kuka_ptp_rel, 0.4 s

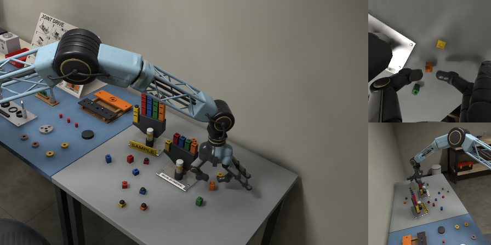R joints 25 59 16 65 -16 56 18, 892 -251 45, 4 -2 -100, 90 -43 4, 28, tips 0 -27 158, 30 122 160, 0 24 160, -30 124 157. Torso joints 449. Base. Camera 399 -1164 1022, 30 76 -58, 94 -32 7

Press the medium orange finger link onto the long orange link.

PTP_REL {A1 -0.22, A2 1.19, A3 -0.46, A4 0.09, A5 -0.05, A6 -1.32, A7 1.57}
GRIP(28.1)
